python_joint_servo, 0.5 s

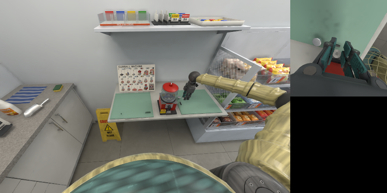R joints 91 75 75 99 88 76 124, 682 -562 107, 1 -1 -100, -98 17 -1, 23. Torso joints 767. Base. Head -14 44. Camera 130 -21 760, 70 -17 -70, -24 -97 0
arm.servo_j([1.592, 1.312, 1.317, 1.726, 1.530, 1.335, 2.165])
arm.gripper.move(0.023)
torso.move(0.767)
base.move(0.000, 0.000, 0.000)
head.move(-0.242, 0.768)

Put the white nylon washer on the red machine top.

arm.servo_j([1.722, 1.356, 1.428, 1.946, 1.489, 1.567, 2.143])
arm.gripper.move(0.011)
torso.move(0.769)
